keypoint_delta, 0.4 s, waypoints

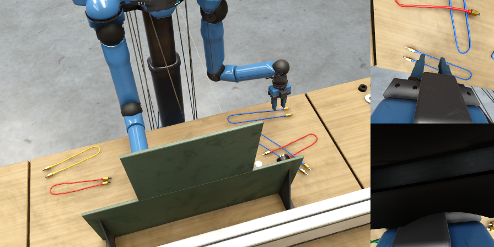R -214 1396 541, 9 93 -35, -97 0 -25, 27. L 386 1344 1024, 8 97 -23, -95 0 -32, 37. Base. Camera 1473, -5 82 57, 100 6 0

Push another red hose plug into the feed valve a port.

R491436534501499500501499500 L499523426462499542464503477 B501500500
